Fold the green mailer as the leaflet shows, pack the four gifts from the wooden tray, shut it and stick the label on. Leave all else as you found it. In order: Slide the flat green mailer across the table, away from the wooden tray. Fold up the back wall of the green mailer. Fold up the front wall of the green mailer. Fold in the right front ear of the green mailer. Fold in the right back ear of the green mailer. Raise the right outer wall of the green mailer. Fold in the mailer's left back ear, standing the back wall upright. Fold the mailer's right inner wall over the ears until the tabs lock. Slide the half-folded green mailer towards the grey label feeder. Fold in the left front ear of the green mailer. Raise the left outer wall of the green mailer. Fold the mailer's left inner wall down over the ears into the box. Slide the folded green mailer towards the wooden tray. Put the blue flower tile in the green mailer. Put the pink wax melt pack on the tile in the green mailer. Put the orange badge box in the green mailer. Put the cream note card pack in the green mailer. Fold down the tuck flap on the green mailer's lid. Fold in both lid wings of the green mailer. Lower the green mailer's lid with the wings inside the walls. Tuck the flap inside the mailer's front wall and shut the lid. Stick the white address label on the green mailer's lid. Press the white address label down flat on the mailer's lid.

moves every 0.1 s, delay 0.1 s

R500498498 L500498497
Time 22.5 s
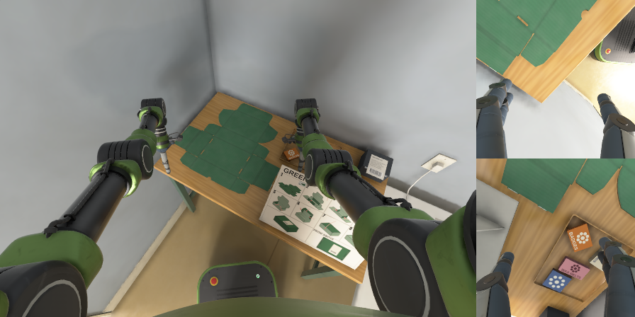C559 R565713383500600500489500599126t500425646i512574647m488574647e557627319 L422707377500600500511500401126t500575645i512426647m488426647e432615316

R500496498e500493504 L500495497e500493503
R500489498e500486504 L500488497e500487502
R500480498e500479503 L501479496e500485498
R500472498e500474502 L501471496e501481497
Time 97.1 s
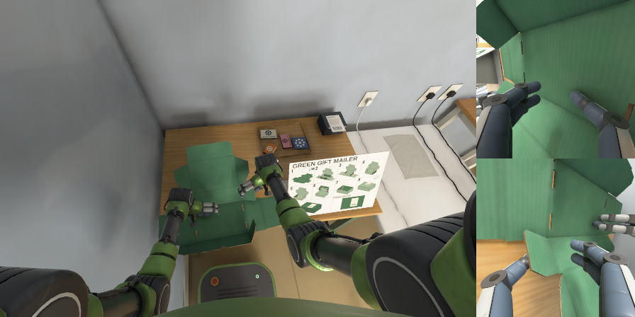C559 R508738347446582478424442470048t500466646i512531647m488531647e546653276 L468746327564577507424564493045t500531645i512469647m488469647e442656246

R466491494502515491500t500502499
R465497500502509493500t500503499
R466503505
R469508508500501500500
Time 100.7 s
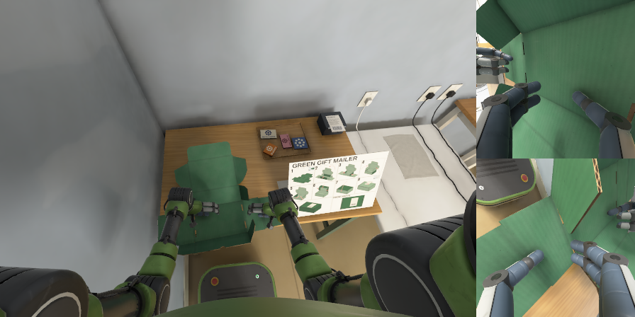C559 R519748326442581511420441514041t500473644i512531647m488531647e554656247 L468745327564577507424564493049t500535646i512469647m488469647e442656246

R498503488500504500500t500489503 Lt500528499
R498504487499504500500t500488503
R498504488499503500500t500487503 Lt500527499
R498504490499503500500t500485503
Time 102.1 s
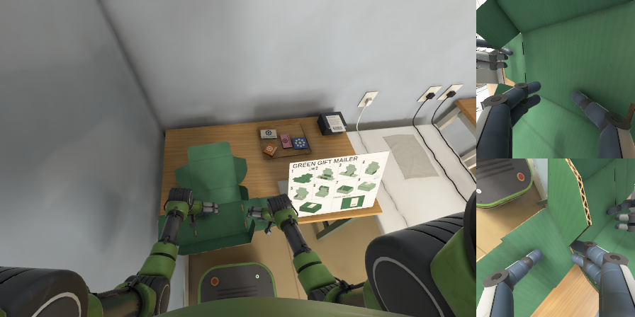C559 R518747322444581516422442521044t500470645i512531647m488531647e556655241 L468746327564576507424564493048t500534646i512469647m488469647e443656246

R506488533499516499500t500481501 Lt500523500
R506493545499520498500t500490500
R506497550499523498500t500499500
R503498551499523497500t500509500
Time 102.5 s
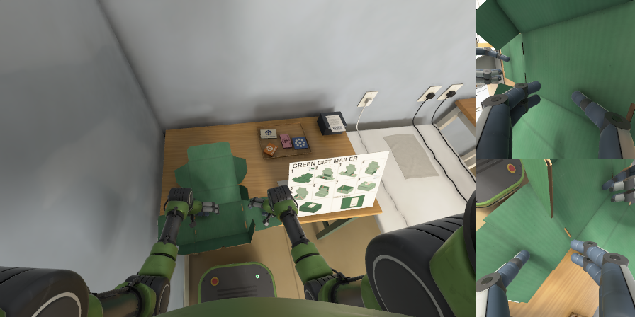C559 R520743333449582525426443536064t500450646i512531647m488531647e554655246 L468746327564577507424564493048t500534646i512469647m488469647e443656246

R500499550498523497500t500515500 Lt500522501
R498503547498522497500t500515499
R497508540498519498500 L499505494
R497513528499514498500
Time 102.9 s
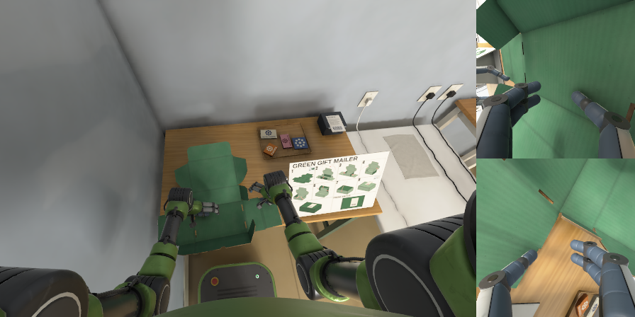C559 R521743348458584534435446554051t500463646i512531647m488531647e551655260 L468746326564577507424564493047t500533646i512469647m488469647e443656245

R498515514 L499504495t500521501
R500514501 Lt500521500
R501508492 Lt500520500
R502505489500501500500t500498501
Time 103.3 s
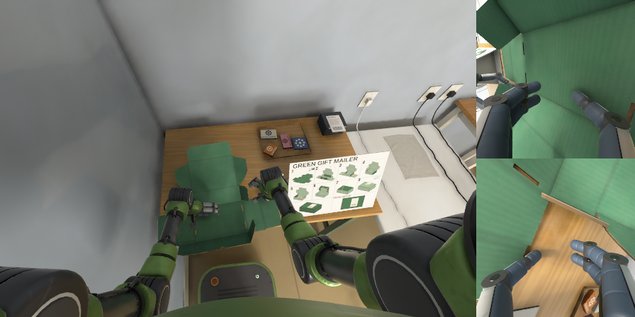C559 R521748355464585538441447562043t500471644i512531647m488531647e549654268 L468745326564577507424564492048t500535646i512469647m488469647e443656245

R502504488500502500500 Lt500519500
R502503489500503500500t500493502 Lt500518500
R503503488500503500500t500491502
R503502488500504500500t500489502 L499504495t500517500
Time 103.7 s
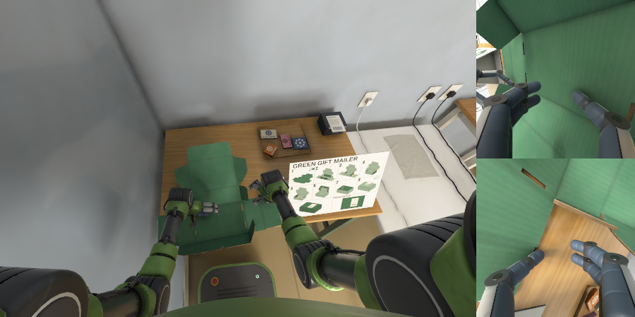C559 R522749352465585540443447563040t500474644i512531647m488531647e549655266 L468745326564577507424564492048t500534646i512469647m488469647e443656245

R504503486500504500500t500488502 L499504495
R504503486499504500500t500487502 Lt500516500
R504503487499504501500t500486502
R503503487499504500500t500485502 Lt500515500
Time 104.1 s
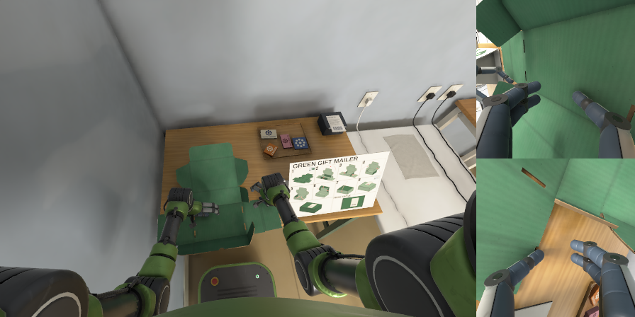C559 R523748350467585542446447565040t500473644i512531647m488531647e550655262 L468745326564577507424564492049t500535646i512469647m488469647e443656245

R503503488499504500500t500484502 Lt500514500
R503503489t500483502
R503504490499502500500t500482502 Lt500513501
Rt500482502
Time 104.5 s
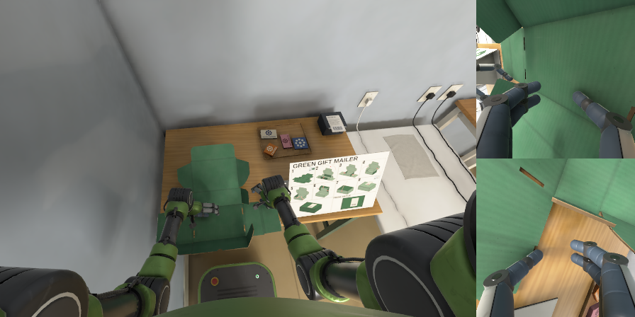C559 R524748347469585543449447568042t500472645i512531647m488531647e551656260 L468745326564577506424564492049t500535645i512469647m488469647e443656245

Rt500482502 Lt500512501
Rt500481502
Rt500480502 Lt500511502
Rt500479502
Lt500510502
R501503494499499500500t500478501 Lt500510501
R499494496499496500500
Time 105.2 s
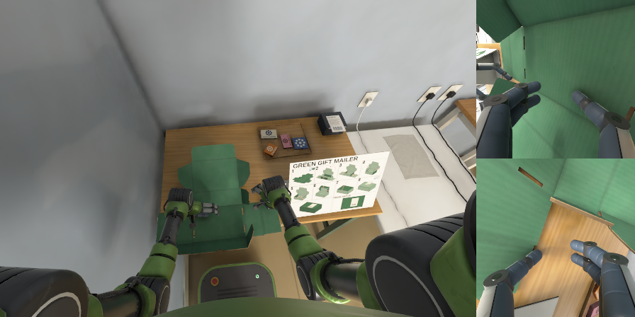C559 R524748347469585543450447568043t500471645i512531647m488531647e552656259 L468745326564577506423564492048t500534646i512469647m488469647e443656245

R498485496499493500500t500478501 Lt500510501
R500484485500487501500
R504487471501482502500t500490500 Lt500510501
R509492458502479503500t500502500 L501504499t500509501
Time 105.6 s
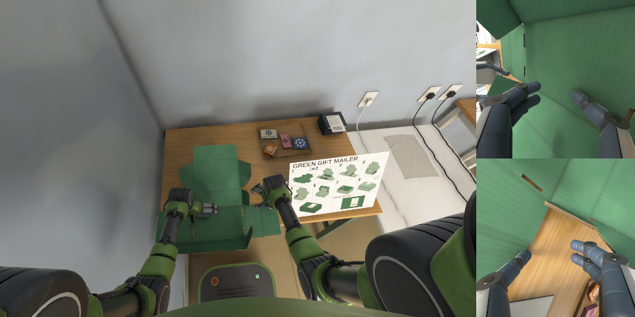C559 R523744344465585540444447563063t500451647i512531647m488531647e552656257 L468745325563577506423564492047t500534646i512469647m488469647e443656245

R511494454503478503500t500514499
R512496454502477503500t500517499 L501505499
R514498456502477503500 L501506499
R516499460502477503500 Lt500508501
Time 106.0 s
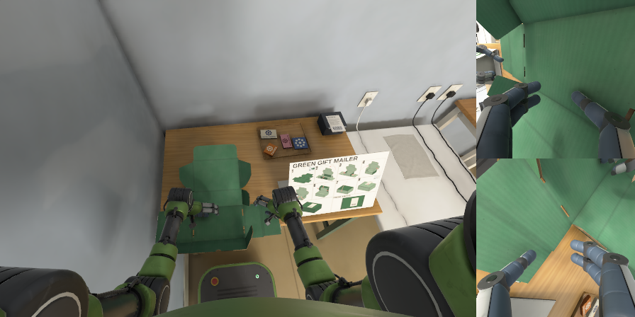C559 R526742332454583532433444548053t500461646i512531647m488531647e555655243 L468746326563577506423564492047t500533646i512469647m488469647e443656245

R518500463502478503500t500503500 L502506499
R519500465501478503500 L502506499t500509501
R520500465501478503500
R521500466501477503500
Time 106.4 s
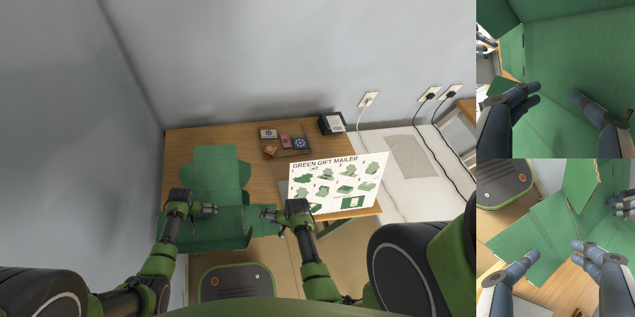C559 R532741318444580520425440528046t500468646i512531647m488531647e554653232 L468746326563577506423564492046t500532645i512469647m488469647e443656246

R521502467501478503500
R520509470501479503500
R517517474500482503500 Lt500511502
R511528483500487502500
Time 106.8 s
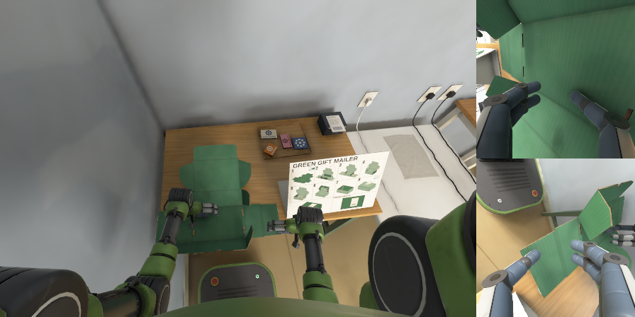C559 R540743306437577504423437505046t500468646i512531647m488531647e549652227 L468746326563577507423563492045t500531645i512469647m488469647e443656246

R504533494
R494526507
R488512516 Lt500512502
R488494516
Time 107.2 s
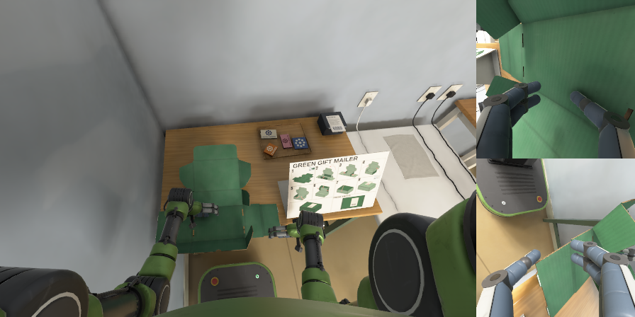C559 R540752304435576499424435499046t500468646i512531647m488531647e548653232 L468746326563577506423563492045t500531645i512469647m488469647e443656246

R492479512
R494468510500497500500
R491463512500493500500
R485458516500492500500
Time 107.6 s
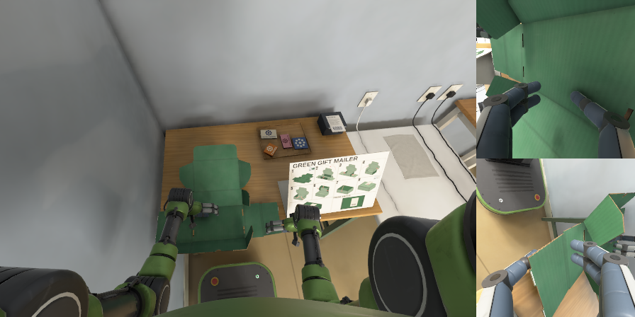C559 R538747308436577498423436498046t500468646i512531647m488531647e550653232 L468746326563577506423563492045t500532645i512469647m488469647e443656246

R479455517500494500500
R472453516t500500499 Lt500512502
R467453514
R460457511 Lt500513502
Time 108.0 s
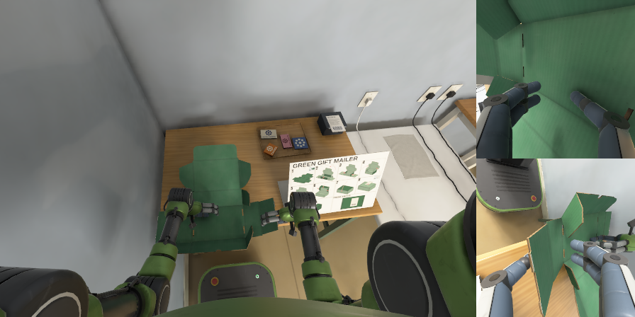C559 R530730313437577494423436493047t500467646i512531647m488531647e553653232 L468746326563577506423563492045t500532645i512469647m488469647e443656246

R455462508t500502500
R449469504500499502500
R446475501499499503500
R445483498499500504500t500502500
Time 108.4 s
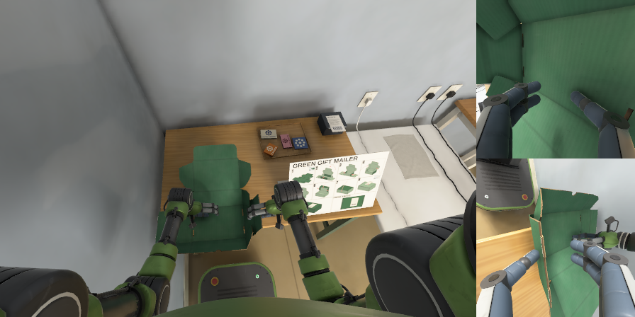C559 R515718316437577494423436492047t500467645i512531647m488531647e557654235 L468746326563577506423563492046t500532645i512469647m488469647e443656246

R445490497499500505500
R449498495499500506500
R459502496499500506500t500502500
R492501499500500503500
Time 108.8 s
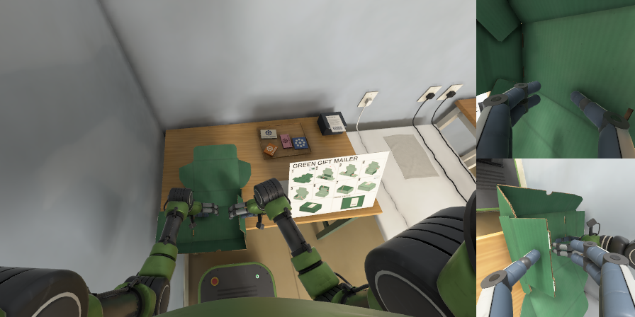C559 R497715314433574493427432493047t500467645i512531647m488531647e559655240 L468746326563577506423563492046t500532645i512469647m488469647e443656246

R528498503500500499500t500502500
R555499506501500497500t500502500 Lt500514502
R566501507500501497500
R568497508500503495500 Lt500514501
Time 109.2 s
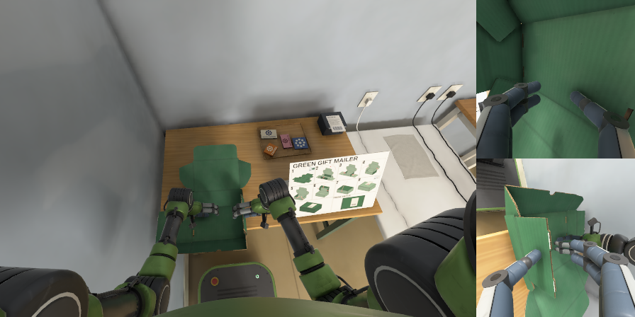C559 R505714315433574493427433493045t500469645i512531647m488531647e559654238 L468746326563577506423563492045t500532646i512469647m488469647e443656246

R562489509500504494500 Lt500514501
R536482509501502493500t500499500
R505481508501498493500
R471489506501496494500
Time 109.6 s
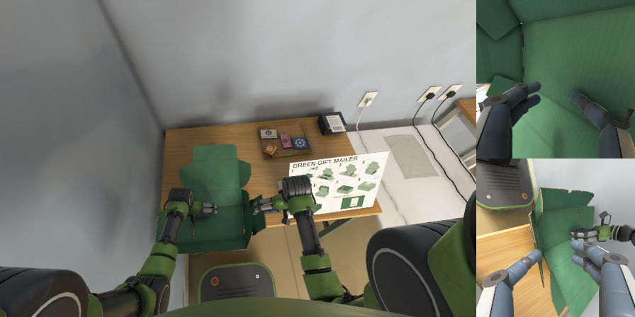C559 R522712318436577496423436495045t500469645i512531647m488531647e555654235 L468746326563577506423563492046t500532645i512469647m488469647e443656246

R449500503500497496500t500499500
R437510500
R435517499500500499500
R442530496 Lt500514502
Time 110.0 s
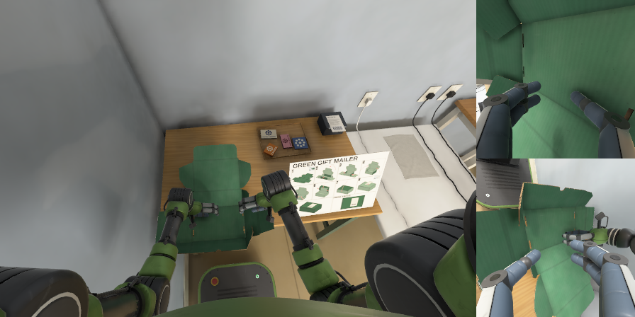C559 R506711319441581494420441492046t500468645i512531647m488531647e557655241 L468746326563577506423563492046t500532645i512469647m488469647e443656246

R451542494500500500500
R465553492
R476559491
R485559492 Lt500515502
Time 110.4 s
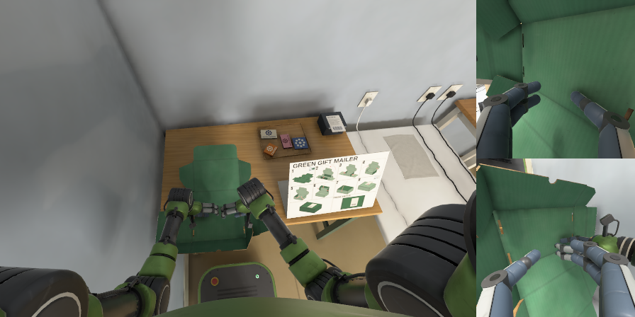C559 R491725317442581494419442492046t500468645i512531647m488531647e556656248 L468746326563577506423563492046t500532645i512469647m488469647e443656246

R491555494
R495544498
R498533499
R500523500 Lt500515501
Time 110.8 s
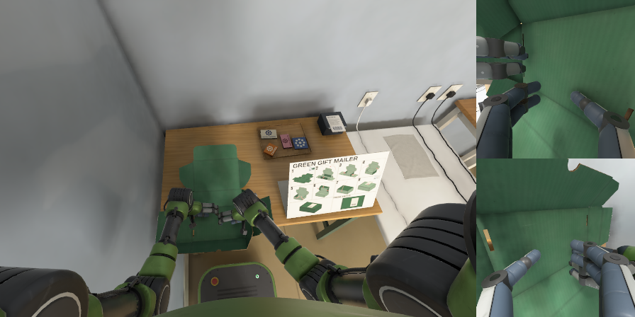C559 R487743315441581494420441492046t500468645i512531647m488531647e553656252 L468746326563577506423563492046t500532646i512469647m488469647e443656246

R501517500
R501511500
hold
Rt500495501
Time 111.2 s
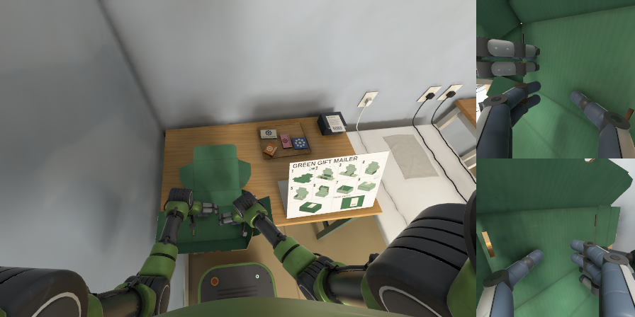C559 R487747316442581494419441492041t500473644i512531647m488531647e552656255 L468746326563577507423563492046t500533645i512469647m488469647e443656246

Rt500493502
Rt500492502
Rt500490503
R498504500t500489503 L502504499
R498505500t500488503 L502502499
R498507500t500488503 L497495498500501499500
Rt500486503 L489486497500502500500
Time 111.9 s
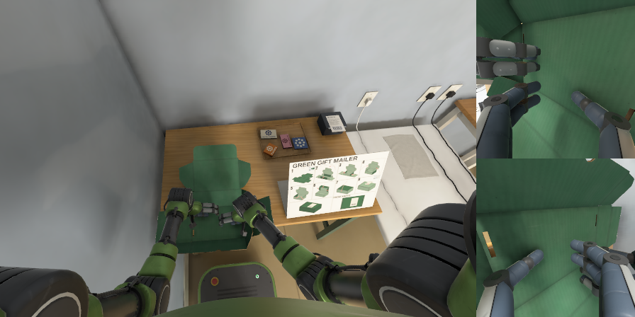C559 R487747316442581494419442492041t500473644i512531647m488531647e552656255 L468746326563577507423564492048t500534645i512469647m488469647e443656246

R498508500t500485503 L474481494500504503500t500511501
R497509499t500483503 L458481492500506506500t500502501
Rt500481503 L445487492500508509500t500490500
Rt500480503 L438494495499510510500t500488499
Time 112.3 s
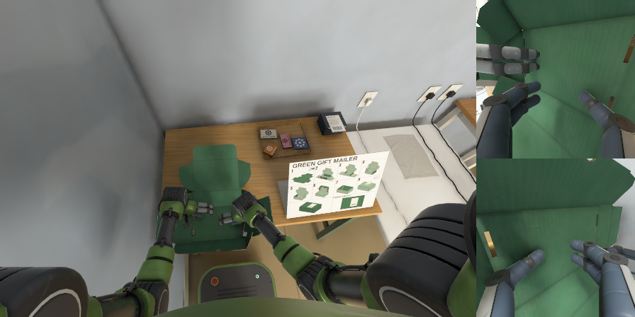C559 R487748316442582494419442492039t500474644i512531647m488531647e551656255 L461741324561579504421561495059t500546647i512469647m488469647e443656242

Rt500479503 L437500502499511511500t500490499
Rt500477503 L438504512500512512500t500494499
Rt500476503 L448510523499514511500
Rt500475503 L462515537498517509500
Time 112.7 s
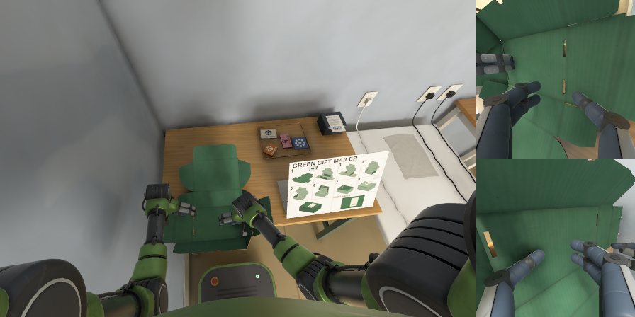C559 R487748316443582494419442492040t500474644i512531647m488531647e551656255 L440740324551586497414552505047t500534646i512469647m488469647e442656245

Rt500474503 L478519548496519505500
Rt500473503 L491520553495519503500
Rt500472503 L506515546494517498500
Rt500471502 L522506530492512492500
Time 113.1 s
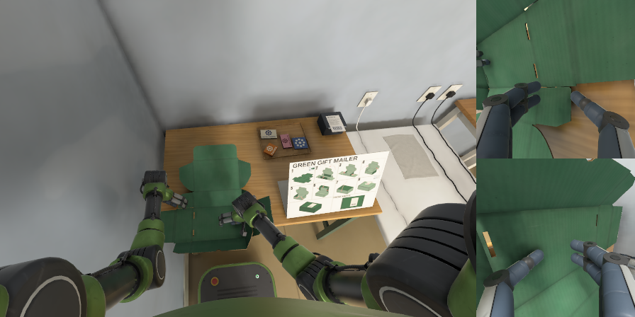C559 R487747316443582494419443492041t500473644i512531647m488531647e552656255 L430746337543589484414546521046t500532646i512469647m488469647e438652266

Rt500470502 L527500514492507490500
L520498505
Rt500469502 L509499501
L502500500499500499500
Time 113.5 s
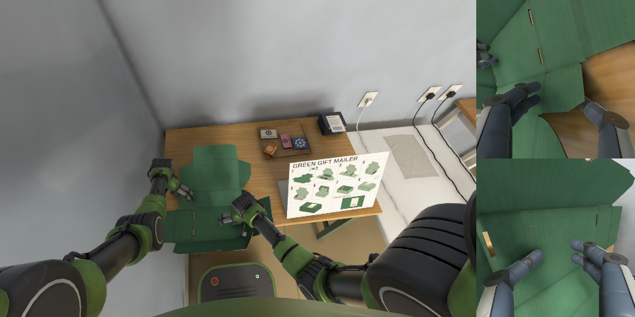C559 R487747315443582494419443492041t500472644i512531647m488531647e552656255 L437747344548583472421555526046t500532646i512469647m488469647e436646283

hold
Rt500469501
Rt500468501
hold
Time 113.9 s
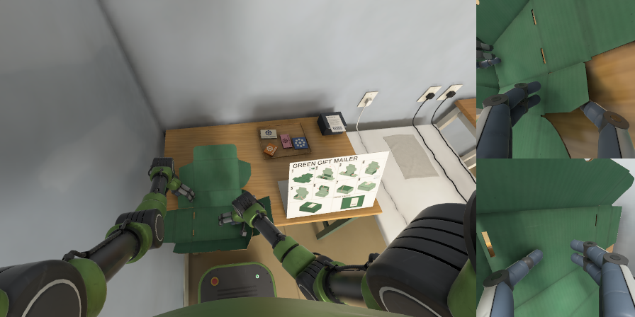C559 R487747316443582494419442492042t500471645i512531647m488531647e552656255 L438747344549582471421556526046t500532646i512469647m488469647e436645284

Rt500468501
Rt500467501 L500501501
L500502502
Rt500467500
hold
Rt500466500
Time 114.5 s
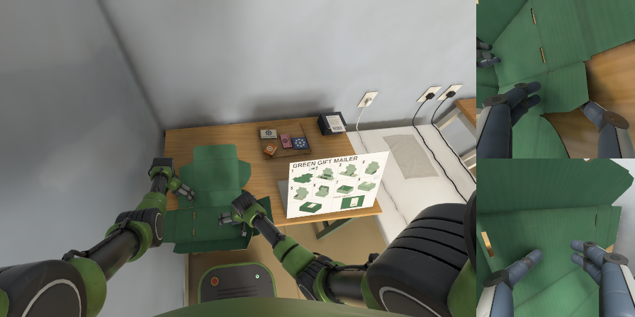C559 R487747316443582494419442492043t500471645i512531647m488531647e552656255 L438747345549582471421556526046t500532646i512469647m488469647e436645285

Lt500501500
hold
Lt500495500i500505500m500505500
L500500498498498498500
L500498496497497497500t500494500i500505500m500505500
L499494493497496501500t500494500i500505500m500505500
L500491492497496506500t500497500i500505500m500505500
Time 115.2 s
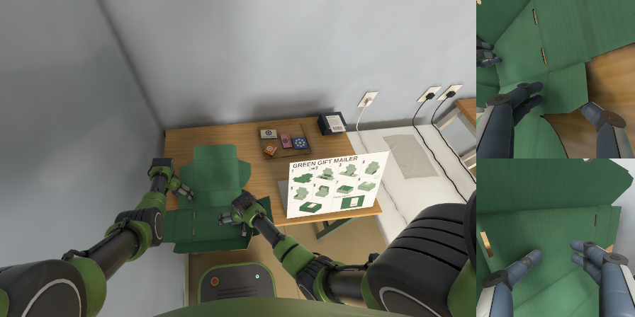C559 R487747316443582494419442492044t500470644i512531647m488531647e552656255 L438747344550581471422557525038t500528646i512473647m488473647e436645285

L501489491497495510500t500501500i500505500m500505500
L503489491496495511500t500502500i500505500m500505500
L504490492496495511500i500505500m500505500
L505491492496495511500i500505500m500505500
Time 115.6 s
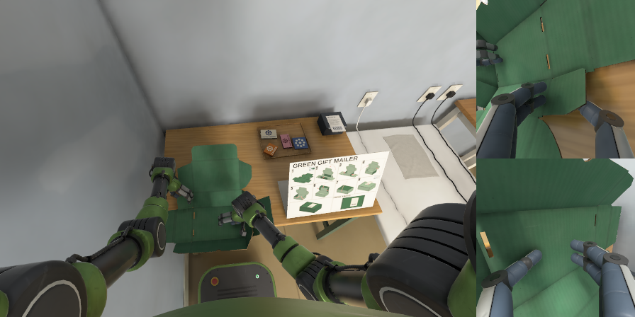C559 R487747316443582494419442492044t500470644i512531647m488531647e552656255 L438743341545584471416551518030t500526646i512479647m488479647e438648279

L506491494495495512500i500505500m500505500
L508491494495494512500i500506500m500506500
Rt500466500 L510492496494494511500i500506500m500506500
L511493497494494511500i500506500m500506500
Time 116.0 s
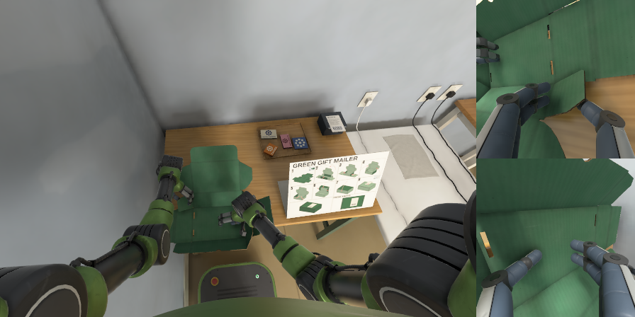C559 R487747316443582494419442492044t500470644i512531647m488531647e552656255 L440740338535588469409540510026t500527646i512485647m488485647e441649276

L512495499494494511500i500506500m500506500
L513496500494494511500i500506500m500506500
L514497502493493511500i500506500m500506500
L513498503493494510500t500494498i500503498m500503498
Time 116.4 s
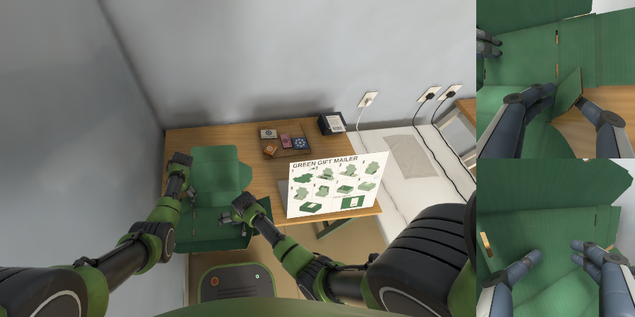C559 R487747316443582494419442492044t500470644i512531647m488531647e552656255 L443739337527590465405530502020t500528646i512491647m488491647e444648279

L509500504495495507500t500485495i500508495m500508495
L504502503t500475491i500514492m500514492
L501503503t500473487i500517490m500517490
L500502502t500480491i500513493m500513493
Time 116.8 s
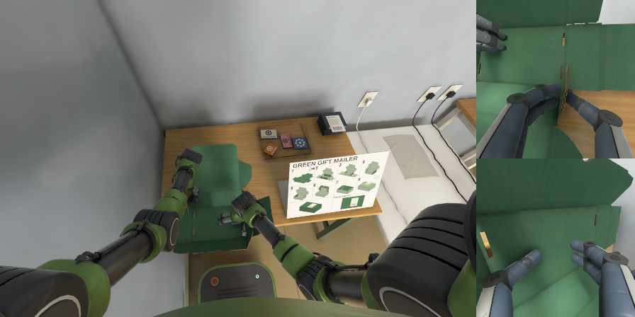C559 R487747316443582494419442492044t500470644i512531647m488531647e552656255 L446738338520590461402519493000t500517643i512500643m488500643e446645285

Lt500480490i500515492m500515492
L500501500t500481491
L501501494503500500500
L501501488506499500500
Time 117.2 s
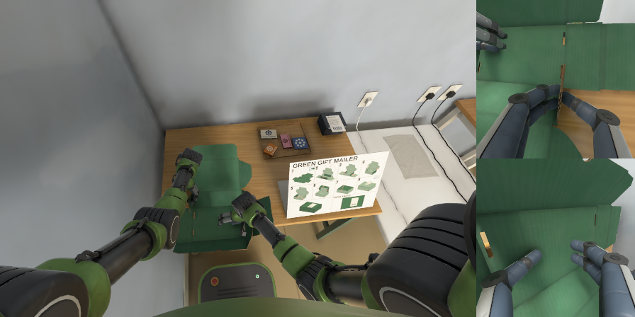C559 R487747316443582494419442492044t500470644i512531647m488531647e552656255 L446739338520590461402519493000t500515642i512501643m488501643e447645286

L502502482511498500500
L502503479514497500500
L502505477515497501500
L502507479515497501500
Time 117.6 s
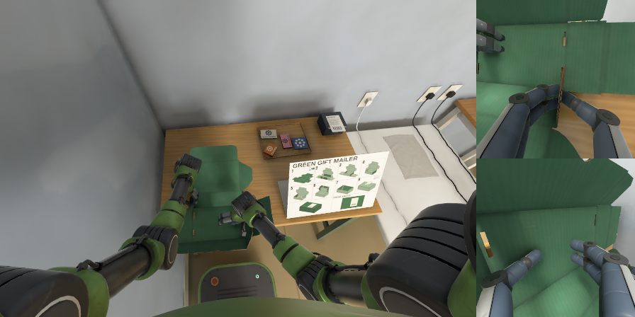C559 R487747316443582494419442492044t500470644i512531647m488531647e552656255 L447738334520594471402519494000t500515642i512501643m488501643e446651272

L501508485511497501500
R501512500 L500508492
Rt500467500 L500507497
Lt500482492i500516490
